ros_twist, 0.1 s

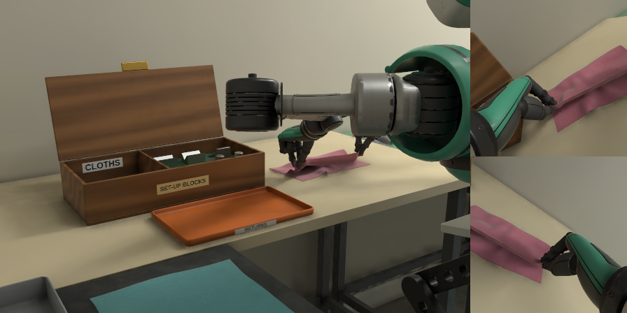R 542 -116 44, 27 11 -96, 96 0 27, 0, tips 15 40 125, 23 48 125, 6 48 125, -10 43 56, -22 42 51. L 540 112 42, 27 -11 -96, -96 -1 -27, 0, tips 14 -39 125, 25 -47 125, 7 -49 126, -10 -43 56, -22 -42 51. Base. Camera -514 946 434, 82 -50 -27, -52 -85 -1

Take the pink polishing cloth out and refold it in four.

right_twist: {linear: {x: -0.023, y: 0.001, z: -0.036}, angular: {x: 0.02, y: -0.03, z: -0.01}}
right_gripper: {position: 0.000}
right_thumb: {thumb_x: 0.000, thumb_y: 0.000, thumb_z: 0.000}
right_index: {index_x: 0.000, index_y: 0.000, index_z: 0.000}
right_middle: {middle_x: 0.000, middle_y: 0.000, middle_z: 0.000}
right_ring: {ring_x: 0.000, ring_y: 0.000, ring_z: 0.000}
right_little: {little_x: 0.000, little_y: 0.000, little_z: 0.000}
left_twist: {linear: {x: -0.024, y: -0.001, z: -0.033}, angular: {x: 0.00, y: -0.06, z: 0.01}}
left_gripper: {position: 0.000}
left_thumb: {thumb_x: 0.000, thumb_y: 0.000, thumb_z: 0.000}
left_index: {index_x: 0.000, index_y: 0.000, index_z: 0.000}
left_middle: {middle_x: 0.000, middle_y: 0.000, middle_z: 0.000}
left_ring: {ring_x: 0.000, ring_y: 0.000, ring_z: 0.000}
left_little: {little_x: 0.000, little_y: 0.000, little_z: 0.000}
cmd_vel: {linear: {x: 0.000, y: 0.000}, angular: {z: 0.00}}
